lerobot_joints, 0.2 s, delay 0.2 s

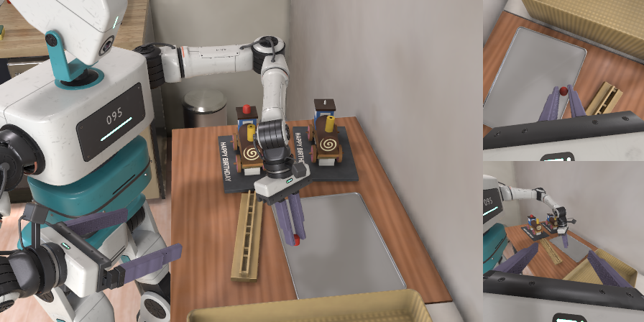R joints 28 50 15 112 -61 92 -35, 400 -222 319, 21 91 -35, 98 -21 4, 128. L joints 93 39 -100 105 -104 67 46, 527 127 61, 32 -13 -94, -39 -92 0, 22. Torso joints 374. Base. Camera 846 -671 929, -40 69 -60, 87 49 -2
{"right_j1.pos": 28.1, "right_j2.pos": 49.8, "right_j3.pos": 15.5, "right_j4.pos": 112.3, "right_j5.pos": -60.9, "right_j6.pos": 92.0, "right_j7.pos": -35.1, "right_grip.pos": 100, "left_j1.pos": 93.0, "left_j2.pos": 39.4, "left_j3.pos": -100.0, "left_j4.pos": 104.6, "left_j5.pos": -104.2, "left_j6.pos": 67.1, "left_j7.pos": 45.9, "left_grip.pos": 17, "t1.pos": 373.7, "forward.pos": 0.0, "left.pos": 0.0, "turn_left.pos": 0.0}

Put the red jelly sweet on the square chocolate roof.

{"right_j1.pos": 28.4, "right_j2.pos": 49.9, "right_j3.pos": 15.3, "right_j4.pos": 112.2, "right_j5.pos": -60.8, "right_j6.pos": 92.0, "right_j7.pos": -34.9, "right_grip.pos": 100, "left_j1.pos": 99.7, "left_j2.pos": 53.2, "left_j3.pos": -99.7, "left_j4.pos": 113.1, "left_j5.pos": -100.4, "left_j6.pos": 72.2, "left_j7.pos": 47.9, "left_grip.pos": 17, "t1.pos": 372.1, "forward.pos": 0.0, "left.pos": 0.0, "turn_left.pos": 0.0}
